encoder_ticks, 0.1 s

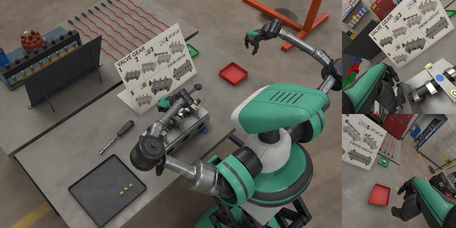R joints 123 87 -89 114 -102 86 -140, 472 -400 251, -1 0 -100, 97 -26 -1, 22, tips 15 21 124, 16 72 125, 6 44 74, -10 40 66, -21 39 60. L joints 135 40 -118 120 75 -68 85, 495 95 156, -1 1 -100, -100 -7 1, 8, tips 18 -31 106, 18 -63 108, 7 -44 72, -10 -40 64, -21 -39 57. Torso joints 226. Base. Camera -257 697 1404, 47 -38 -80, -65 -76 -2
3448,3035,1039,3342,883,3021,458,22,15,21,124,16,72,125,6,44,74,-10,40,66,-21,39,60,3587,2508,701,3408,2903,1271,3017,8,18,-31,106,18,-63,108,7,-44,72,-10,-40,64,-21,-39,57,226,0,0,2048

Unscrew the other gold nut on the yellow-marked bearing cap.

3448,3035,1038,3342,882,3021,457,22,15,21,124,16,73,125,6,44,74,-10,40,66,-21,39,60,3563,2601,704,3401,2965,1439,2649,8,18,-30,106,18,-63,108,7,-44,74,-10,-40,66,-21,-40,58,226,0,0,2048
